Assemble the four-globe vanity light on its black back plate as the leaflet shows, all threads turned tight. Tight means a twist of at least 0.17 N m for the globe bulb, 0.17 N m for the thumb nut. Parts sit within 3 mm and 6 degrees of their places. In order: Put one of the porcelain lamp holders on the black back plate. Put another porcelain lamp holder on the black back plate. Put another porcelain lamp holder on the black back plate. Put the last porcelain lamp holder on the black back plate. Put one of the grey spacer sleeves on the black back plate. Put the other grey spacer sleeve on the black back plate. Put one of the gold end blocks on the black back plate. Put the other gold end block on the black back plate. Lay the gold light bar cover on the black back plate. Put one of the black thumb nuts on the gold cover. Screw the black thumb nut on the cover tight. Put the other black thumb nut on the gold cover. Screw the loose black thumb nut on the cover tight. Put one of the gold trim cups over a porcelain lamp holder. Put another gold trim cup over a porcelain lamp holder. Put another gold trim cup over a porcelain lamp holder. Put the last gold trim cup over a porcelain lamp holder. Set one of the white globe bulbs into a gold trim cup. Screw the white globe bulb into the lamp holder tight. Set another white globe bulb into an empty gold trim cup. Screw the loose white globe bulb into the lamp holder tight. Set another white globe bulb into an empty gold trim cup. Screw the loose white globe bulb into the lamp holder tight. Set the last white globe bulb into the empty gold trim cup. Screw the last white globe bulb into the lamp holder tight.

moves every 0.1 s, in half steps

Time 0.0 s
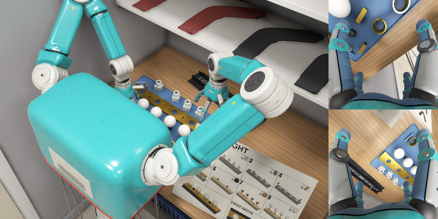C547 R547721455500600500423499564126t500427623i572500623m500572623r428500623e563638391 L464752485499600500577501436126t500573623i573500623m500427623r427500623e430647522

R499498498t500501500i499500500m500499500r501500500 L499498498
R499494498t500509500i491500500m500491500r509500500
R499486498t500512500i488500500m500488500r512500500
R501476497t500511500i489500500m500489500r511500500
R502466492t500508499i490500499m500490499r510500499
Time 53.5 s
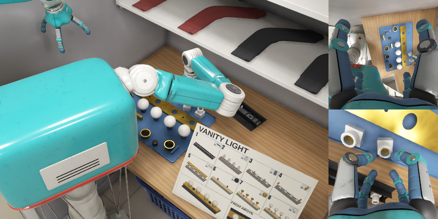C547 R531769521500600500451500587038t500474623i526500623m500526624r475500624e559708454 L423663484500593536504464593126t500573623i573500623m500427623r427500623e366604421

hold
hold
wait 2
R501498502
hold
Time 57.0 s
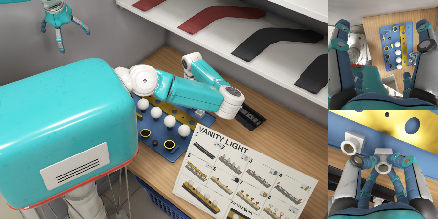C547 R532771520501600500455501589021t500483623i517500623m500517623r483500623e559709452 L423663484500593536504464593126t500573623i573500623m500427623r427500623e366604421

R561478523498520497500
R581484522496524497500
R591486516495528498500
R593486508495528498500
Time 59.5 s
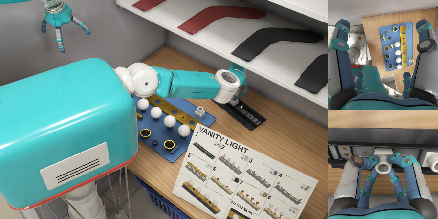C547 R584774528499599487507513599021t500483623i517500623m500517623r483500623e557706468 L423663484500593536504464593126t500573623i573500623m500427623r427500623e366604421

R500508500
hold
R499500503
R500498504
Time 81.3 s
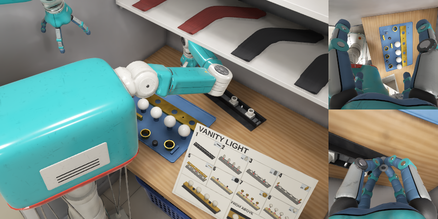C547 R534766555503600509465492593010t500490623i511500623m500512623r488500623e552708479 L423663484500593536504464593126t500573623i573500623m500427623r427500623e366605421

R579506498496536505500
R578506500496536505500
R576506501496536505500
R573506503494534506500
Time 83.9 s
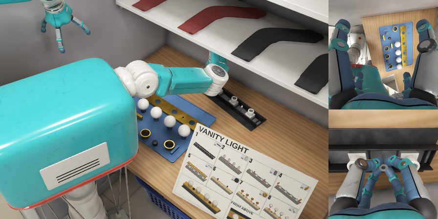C547 R560776555499600502507498600010t500489624i511500623m500512623r488500623e549711483 L423663484500593536504464593126t500573623i573500623m500427623r427500623e366605421

R500508500
R501508497
R501508497
R500508500
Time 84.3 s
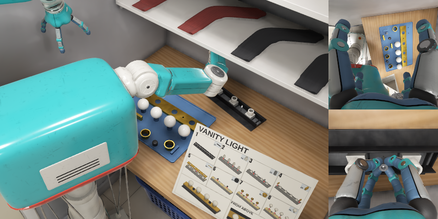C547 R560778555499600502507498600010t500489624i511500623m500512623r488500623e548712483 L423663484500593536504464593126t500573623i573500623m500427623r427500623e366605421

R500508500
R499508498
R499508498
R500508500
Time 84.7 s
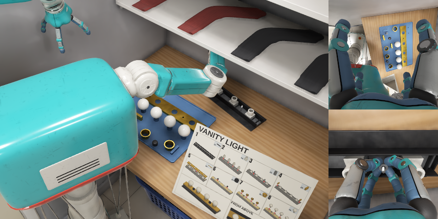C547 R560781555499600502507498600010t500489624i511500623m500512623r488500623e547714483 L423663484500593536504464593126t500573623i573500623m500427623r427500623e366605421

Rt500511493
R500500500
hold
hold
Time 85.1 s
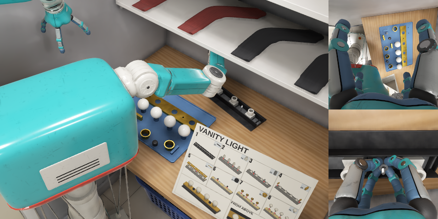C547 R560781555499600502507498600012t500489624i512500624m500514623r487500624e547714484 L422663484500593536504464593126t500573623i573500623m500427623r427500623e366605421

Rt500508496i487500493m500488494r513500493
Rt500503499i495500498m500496498r505500498
Rt500499500i501500500m500501500r499500500
Rt500498500i502500500m500502500r498500500
Rt500497500i503500500m500503500r497500500
Rt500497500i504500500m500503500r497500500
hold
Ri504500501m500503500r497500500
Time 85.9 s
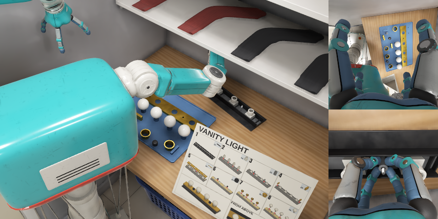C547 R560781555499600502507498600017t500485624i513500623m500515623r485500623e547714484 L422663484500593536504464593126t500573623i573500623m500427623r427500623e366605421

Ri505500501m500503500
Rr497500500
R502498499i506500501m500504501
R502488499
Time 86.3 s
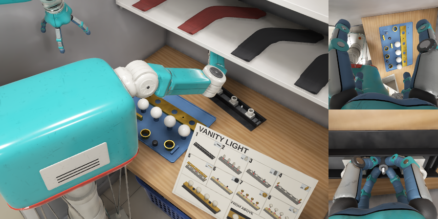C547 R560781555499600502507498600018t500485624i515500622m500516622r484500623e547714483 L422663484500593536504464593126t500573623i573500623m500427623r427500623e366605421

R499476498i507500502r497500501
R492468493500502500500t500499499i503500501m500501500r499500500
R482468485500506500500t500499500i499500500m500498500r501500500
R465476469502512499500t500499500
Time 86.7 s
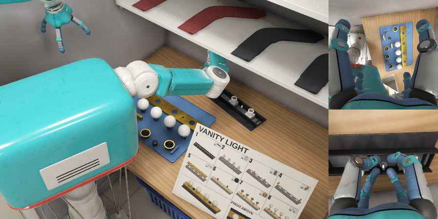C547 R557775553499600502510498599021t500484623i519500624m500518623r483500623e550712480 L422663484500593536504464593126t500573623i573500623m500427623r427500623e366605421

R445484455502516499500i497500499
R425488448503520501500i498500500
R412488448501522502500
R403490458498524501500
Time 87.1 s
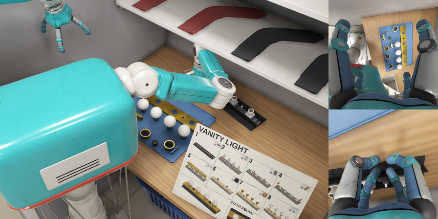C547 R540773541500600503525497597019t500484623i516500623m500517623r483500623e554713468 L423663484500593536504464593126t500573623i573500623m500427623r427500623e366605421

R398490472497524502500
R394490486495522503500
R393492493495520503500
R392492498495520503500
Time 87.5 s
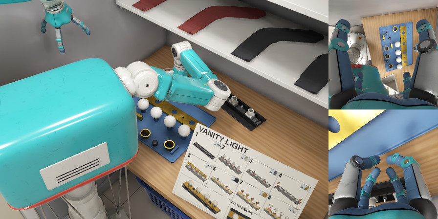C547 R517772538499600499540501591019t500484623i516500623m500517623r483500623e550719470 L423663484500593536504464593126t500573623i573500623m500427623r427500623e366605421

R392492498497520502500
R392492496498518501500
R393492488500518500500e465524540
R394494479502516499500e472510541
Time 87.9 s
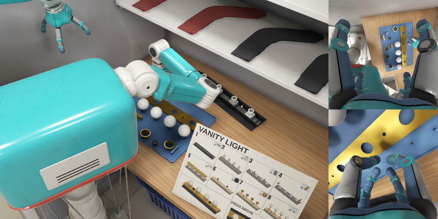C547 R494770535499600499553502585019t500484623i516500623m500517623r483500623e542725479 L422663484499593536504464593126t500573623i573500623m500427623r427500623e366605421

R397494470503514498500e475500541
R399494462505514497500e473498542
R402494456503514498500e467504543
R404494450502514499500e463504545
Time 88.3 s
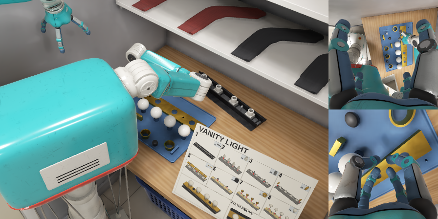C547 R472769526501600501561498579019t500484623i516500623m500517623r483500623e536725488 L422663484499593536504464593126t500573623i573500623m500427623r427500623e366605421

R405496448501512502500e457498551
R413496450499510503500e457494551
R423496456497510504500e454500544
R443500467497508504500e463500532
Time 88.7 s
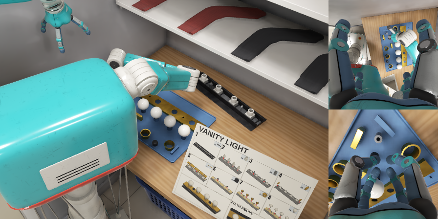C547 R454769516501600501567499574019t500484623i516500623m500517623r483500623e526725499 L422663484500593536504464593126t500573623i573500623m500427623r427500623e366605421

R466502480497504502500e476504515
R485500490e489504504
hold
hold
hold
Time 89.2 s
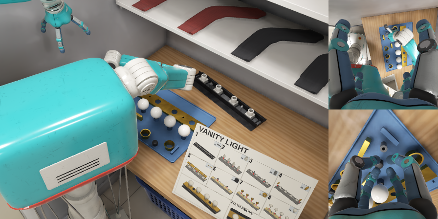C547 R451770514500600500568500574019t500484623i516500623m500517623r483500623e523726501 L422663484500593536504464593126t500573623i573500623m500427623r427500623e366604421

R497510499t500496500i504500500m500503500r497500500
R492522498
R487536498t500497500i503500500
R484542500
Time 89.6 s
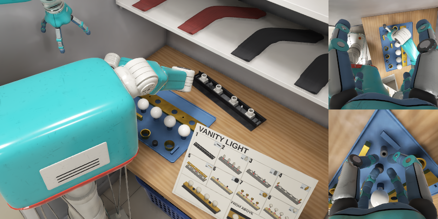C547 R450774514500600500568500574025t500480623i519500623m500519623r481500623e521728500 L422663484500593536504464593126t500573623i573500623m500427623r427500623e366604421

R488538500501502502500
R494526501
R499512498
hold
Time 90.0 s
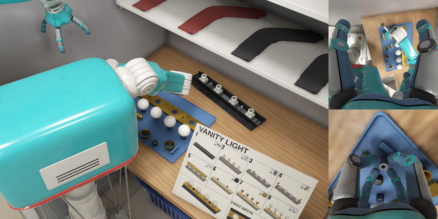C547 R448781515499600500568500573026t500480623i519500623m500519623r481500623e520731499 L423663484500593536504464593126t500573623i573500623m500427623r427500623e366604421

hold
R500498500
Rt500505500i495500500m500496500r504500500
Ri494500500m500495500r505500500
Rt500506500m500495500r505500500
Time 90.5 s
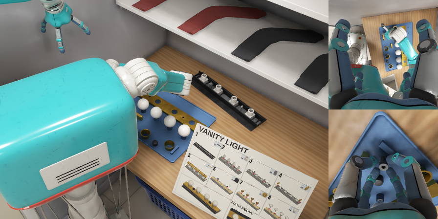C547 R448781514499600500568500573019t500484623i516500624m500516623r484500623e520731499 L422663484500593536504464593126t500573623i573500623m500427623r427500623e366604421

Rt500506500i494500500m500495500r505500500
Rt500505500i494500500m500495500r505500500
Rt500506500i494500500m500495500r505500500
Rt500502499i497500498m500497499r502500499
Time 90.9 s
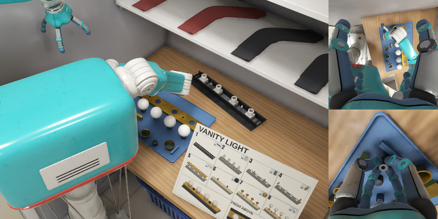C547 R448781514499600500568501573012t500488624i512500625m500514624r487500624e520731499 L422663484500593536504464593126t500573623i573500623m500427623r427500623e366604421

Rt500506496i491500494m500491495r508500495
Rt500510493i485500490m500485491r515500491
Rt500512493i482500490m500483490r517500490
R502496499i483500491
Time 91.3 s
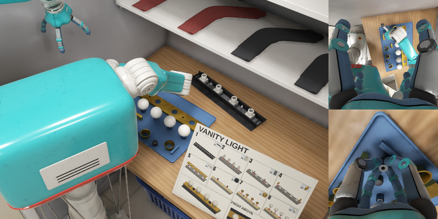C547 R448781515499600500568500573010t500489623i511500623m500512623r488500623e520731499 L422663484500593536504464593126t500573623i573500623m500427623r427500623e366604421

R500484500i484500491
R503470501
R512462509500506500500
R524462519502514499500
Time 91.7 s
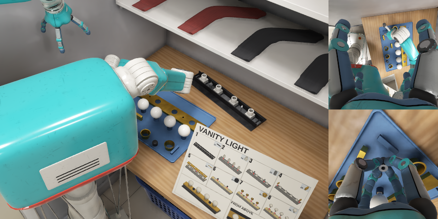C547 R450775516499600500571500571010t500489623i511500623m500512623r488500623e521729500 L422663484500593536504464593126t500573623i573500623m500427623r427500623e366604421

R539474533503524501500
R554488543504532503500
R564496545504536503500
R566498546504536503500
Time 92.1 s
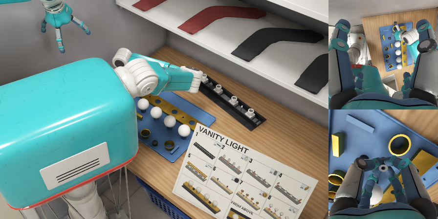C547 R461773525498600503585500552010t500489623i511500623m500512623r488500623e529724497 L423663484500593536504464593126t500573623i573500623m500427623r427500623e366604421

R567498543504536503500e544472480
R571498541505536502500
R572498535504536503500
R574498530502536503500
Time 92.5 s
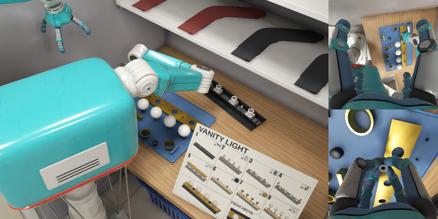C547 R476773534497600506596502526010t500489623i511500623m500512623r488500623e538719492 L422663484500593536504464593126t500573623i573500623m500427623r427500623e366604421

R576496522502536503500
R579496515502536503500
R582496507502536503500
R580498499502536503500
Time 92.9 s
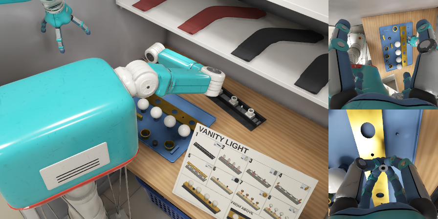C547 R493773537495600508600505499010t500489623i511500623m500512623r488500623e547714483 L423663484500593536504464593126t500573623i573500623m500427623r427500623e366604421

R580498492501536502500
R579496486501536502500
R579496481499538503500
R578496480499536503500
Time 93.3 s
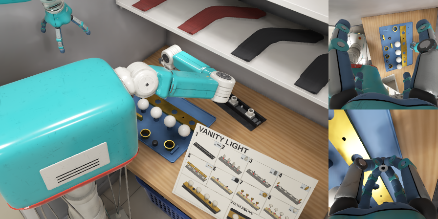C547 R510773535495599509596507471010t500489623i511500623m500512623r488500623e554710472 L423663484500593536504464593126t500573623i573500623m500427623r427500623e366604421

R579496477498536501500e524480448
R579496474498536501500
R577494473500536500500
R577494473500538500500
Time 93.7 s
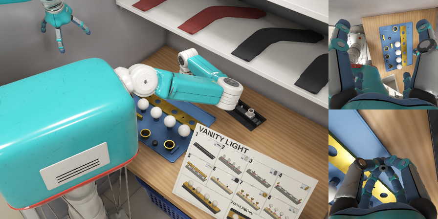C547 R527772530496600509584508446010t500489623i511500623m500512623r488500623e558706460 L423663484500593536504464593126t500573623i573500623m500427623r427500623e366605421

R576494476499538498500
R577496478497536499500
R579496477497536499500
R577494478497536499500
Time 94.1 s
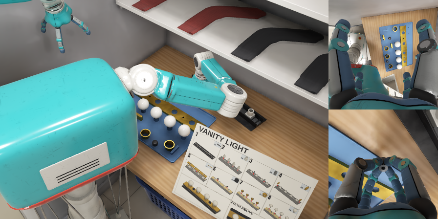C547 R544772525499600508566507425010t500489623i511500623m500512623r488500623e560705451 L423663484500593536504464593126t500573623i573500623m500427623r427500623e366605421

R576494481499536498500
R578494484500536500500
R578494484498538501500e503492489
R578494484497538499500
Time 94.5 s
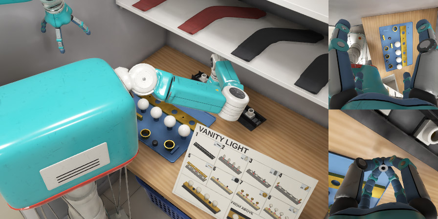C547 R561771522500600507542506410010t500489623i511500623m500512623r488500623e560704446 L423663484500593536504464593126t500573623i573500623m500427623r427500623e366605421

R579494486497536499500
R579494486498536501500
R577494487497536502500
R576494485497536502500
